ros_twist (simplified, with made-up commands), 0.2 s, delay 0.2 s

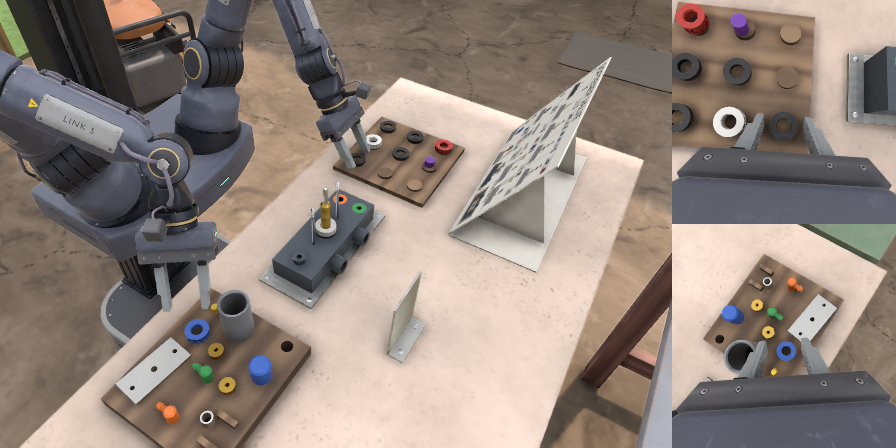R 449 -304 126, 31 -39 -86, -79 -62 0, 48. L 434 241 34, 50 0 -87, 1 -100 0, 55. Base. Camera 890 -570 806, -36 57 -73, 84 54 1

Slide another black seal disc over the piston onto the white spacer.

right_twist: {linear: {x: 0.000, y: 0.000, z: 0.000}, angular: {x: 0.00, y: 0.00, z: 0.00}}
right_gripper: {position: 0.048}
left_twist: {linear: {x: 0.000, y: 0.000, z: 0.000}, angular: {x: 0.00, y: 0.00, z: 0.00}}
left_gripper: {position: 0.028}
cmd_vel: {linear: {x: 0.000, y: 0.000}, angular: {z: 0.00}}
